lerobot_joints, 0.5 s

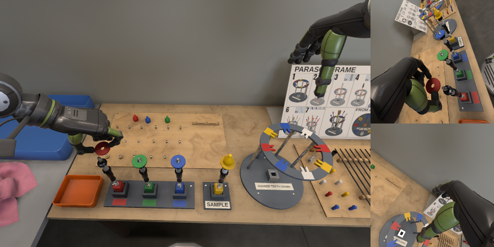R joints 108 63 -69 120 -96 97 -125, 424 -252 412, 0 0 -100, 100 0 0, 96, tips 15 -12 123, 21 106 124, 4 106 125, -13 107 122, -28 104 102. L joints 83 78 -79 128 107 -60 -25, 351 209 237, 0 -1 -100, -32 95 -1, 20, tips 17 -23 107, 17 -69 108, 6 -45 63, -10 -43 56, -22 -42 51. Torso joints 421. Base. Head 0 49. Camera 100 0 621, 66 0 -75, 0 -100 0
{"right_j1.pos": 107.6, "right_j2.pos": 62.9, "right_j3.pos": -69.1, "right_j4.pos": 119.6, "right_j5.pos": -95.8, "right_j6.pos": 97.4, "right_j7.pos": -125.2, "right_grip.pos": 100, "right_thumb_x.pos": 14.9, "right_thumb_y.pos": -12.0, "right_thumb_z.pos": 123.1, "right_index_x.pos": 21.1, "right_index_y.pos": 105.7, "right_index_z.pos": 124.2, "right_middle_x.pos": 3.9, "right_middle_y.pos": 106.3, "right_middle_z.pos": 125.3, "right_ring_x.pos": -12.6, "right_ring_y.pos": 106.7, "right_ring_z.pos": 121.6, "right_little_x.pos": -28.2, "right_little_y.pos": 104.4, "right_little_z.pos": 102.2, "left_j1.pos": 83.4, "left_j2.pos": 77.6, "left_j3.pos": -78.8, "left_j4.pos": 127.7, "left_j5.pos": 106.6, "left_j6.pos": -59.9, "left_j7.pos": -24.5, "left_grip.pos": 20, "left_thumb_x.pos": 17.3, "left_thumb_y.pos": -22.6, "left_thumb_z.pos": 106.8, "left_index_x.pos": 16.8, "left_index_y.pos": -69.5, "left_index_z.pos": 108.2, "left_middle_x.pos": 6.1, "left_middle_y.pos": -45.0, "left_middle_z.pos": 62.7, "left_ring_x.pos": -10.0, "left_ring_y.pos": -42.9, "left_ring_z.pos": 55.9, "left_little_x.pos": -21.9, "left_little_y.pos": -41.7, "left_little_z.pos": 51.2, "t1.pos": 420.8, "forward.pos": 0.0, "left.pos": 0.0, "turn_left.pos": 0.0, "pan.pos": -0.1, "tilt.pos": 48.7}

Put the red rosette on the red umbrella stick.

{"right_j1.pos": 107.6, "right_j2.pos": 62.9, "right_j3.pos": -69.1, "right_j4.pos": 119.6, "right_j5.pos": -95.8, "right_j6.pos": 97.4, "right_j7.pos": -125.2, "right_grip.pos": 100, "right_thumb_x.pos": 14.9, "right_thumb_y.pos": -12.0, "right_thumb_z.pos": 123.1, "right_index_x.pos": 21.1, "right_index_y.pos": 105.6, "right_index_z.pos": 124.3, "right_middle_x.pos": 3.9, "right_middle_y.pos": 106.3, "right_middle_z.pos": 125.3, "right_ring_x.pos": -12.6, "right_ring_y.pos": 106.7, "right_ring_z.pos": 121.6, "right_little_x.pos": -28.2, "right_little_y.pos": 104.3, "right_little_z.pos": 102.2, "left_j1.pos": 83.3, "left_j2.pos": 78.9, "left_j3.pos": -78.6, "left_j4.pos": 128.7, "left_j5.pos": 107.0, "left_j6.pos": -59.9, "left_j7.pos": -24.9, "left_grip.pos": 17, "left_thumb_x.pos": 16.5, "left_thumb_y.pos": -23.6, "left_thumb_z.pos": 105.8, "left_index_x.pos": 17.8, "left_index_y.pos": -65.5, "left_index_z.pos": 107.2, "left_middle_x.pos": 6.1, "left_middle_y.pos": -44.0, "left_middle_z.pos": 65.7, "left_ring_x.pos": -9.9, "left_ring_y.pos": -42.3, "left_ring_z.pos": 58.8, "left_little_x.pos": -20.9, "left_little_y.pos": -40.8, "left_little_z.pos": 53.2, "t1.pos": 420.8, "forward.pos": 0.0, "left.pos": 0.1, "turn_left.pos": 0.0, "pan.pos": -0.1, "tilt.pos": 48.7}
